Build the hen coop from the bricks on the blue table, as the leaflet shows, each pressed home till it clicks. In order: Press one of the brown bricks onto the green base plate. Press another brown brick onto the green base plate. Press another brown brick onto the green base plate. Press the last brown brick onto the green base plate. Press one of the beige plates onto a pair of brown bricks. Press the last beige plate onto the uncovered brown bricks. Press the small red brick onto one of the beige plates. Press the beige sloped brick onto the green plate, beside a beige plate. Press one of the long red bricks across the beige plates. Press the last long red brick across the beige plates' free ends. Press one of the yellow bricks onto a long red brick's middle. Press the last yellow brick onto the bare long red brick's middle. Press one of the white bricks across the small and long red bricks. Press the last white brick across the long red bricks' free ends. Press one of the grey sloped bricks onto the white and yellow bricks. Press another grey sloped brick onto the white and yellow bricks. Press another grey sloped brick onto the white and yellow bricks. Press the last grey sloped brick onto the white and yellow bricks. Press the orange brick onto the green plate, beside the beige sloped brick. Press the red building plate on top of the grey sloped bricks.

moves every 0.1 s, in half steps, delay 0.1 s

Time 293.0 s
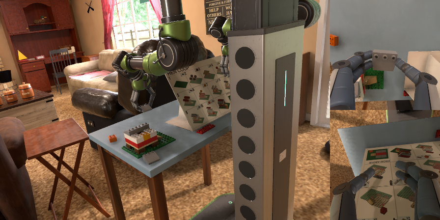C519 R576565553500600500423500436042t500470645i512530646m488529647e624506481 L464584517497600508580498560041t500528644i512470647m488470646e509520439

L492492485
L498498496
hold
hold
B496500500
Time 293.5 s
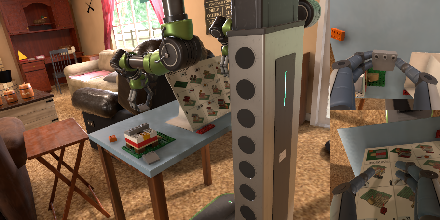C519 R576565553500600500423500436042t500470645i512530646m488529647e624506481 L463583516496600507578499562041t500528644i512470647m488470646e510520438

B484500500
B468500501
B455500502
B448500502
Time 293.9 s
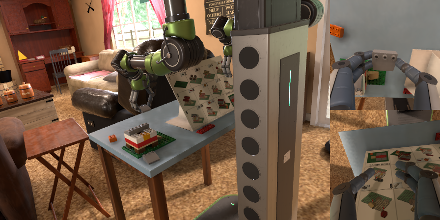C519 R581566547501600499424500435042t500470645i512530646m488529647e631505472 L468584510496600506578499562041t500528644i512470647m488470646e518520429

B448500501
B455500501
B470500501
Lt500470489i500530489 B487500501
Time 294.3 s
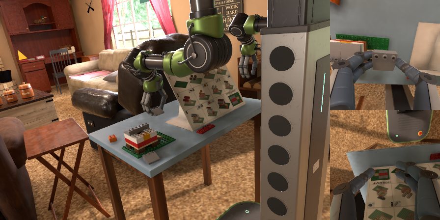C519 R596565529500600500424500435042t500470645i512530646m488529647e643506458 L483582491495600507578499563041t500528644i512470647m488470646e530520415

hold
hold
hold
hold
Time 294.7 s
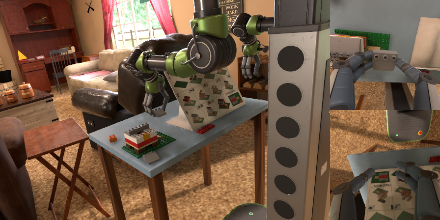C519 R595565531501600499424500435042t500470645i512530646m488529647e643506458 L482583493496600507578499563041t500528644i512470646m488470646e530520414

hold
hold
hold
hold
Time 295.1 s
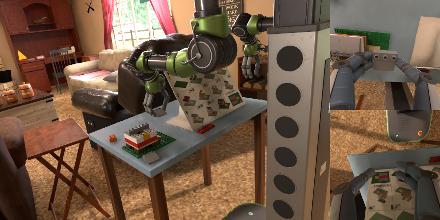C519 R596565529500600500424500435042t500470645i512530646m488529647e643506458 L483583491496600507578499563041t500528644i512470646m488470646e530520414

hold
hold
hold
hold
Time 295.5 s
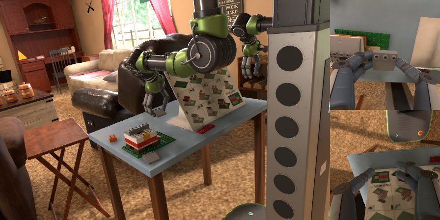C519 R595565530500600500424500435042t500470645i512530646m488529647e643506458 L483583492496600507578499563041t500528644i512470646m488470646e530520414

L486496477
L468494455
L449488426
L437482409
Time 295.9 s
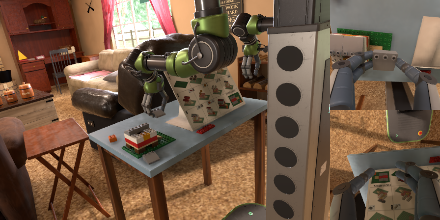C519 R596565530500600500424500435042t500470645i512530646m488529647e643506458 L479582487496600507578499563041t500528644i512470646m488470646e532520414

L431480395
L429486394500498500500
L440508409
L453532430
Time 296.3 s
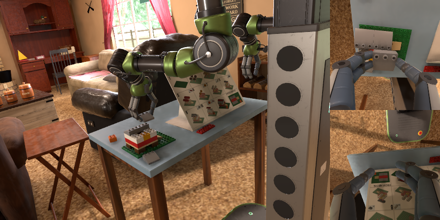C519 R595565529500600500424500435042t500470645i512530646m488529647e643506458 L468580470496600508577498563041t500528644i512470646m488470646e533520417

L473548459
L486552479
L497536494
L501518499
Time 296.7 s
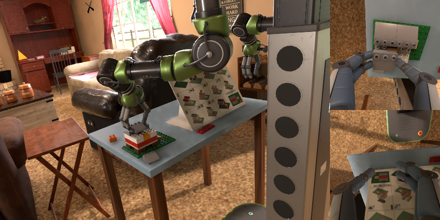C519 R595565529500600500424500435042t500470645i512530646m488529647e643506458 L463587463496600508577498564041t500528644i512470646m488470646e531520418

L501504501500500500500
hold
L500500500
hold
L496502502
L493504507500500497500
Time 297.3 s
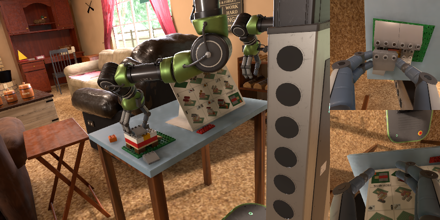C519 R595565529500600500424500435042t500470645i512530646m488529647e643506458 L463589463496600507577498564041t500528644i512470646m488470646e531520419

L493506507
L496508504
L499508501
L500508500
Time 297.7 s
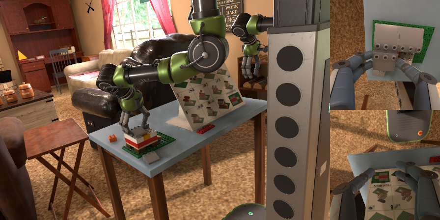C519 R595565529500600500424500435042t500470645i512530646m488529647e643506458 L462590464498600507577497564041t500528644i512470646m488470646e529520419

L500504500
L499502499
hold
L501500496
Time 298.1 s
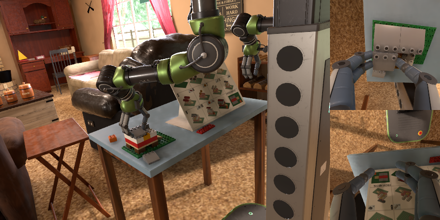C519 R595565529500600500424500435042t500470645i512530646m488529647e643506458 L461591464498600507577497564041t500528644i512470646m488470646e528520419

hold
L506502497
L504502501
hold
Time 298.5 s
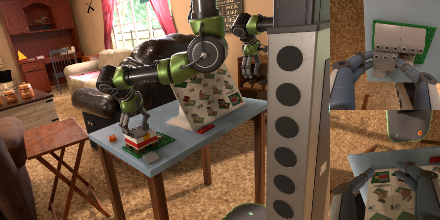C519 R595565529500600500424500435042t500470645i512530646m488529647e643506458 L461591464498600507577497564041t500528644i512470646m488470646e529520419

L502502504
hold
L501504501
L501506499
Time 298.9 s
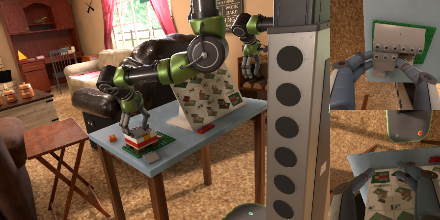C519 R595565529500600500424500435042t500470645i512530646m488529647e643506458 L462591464498600507577497564041t500528644i512470646m488470646e529520419

L503508497
L503512497
hold
L503512497500500500500
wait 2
L503506497t500472491i500527490m500526491
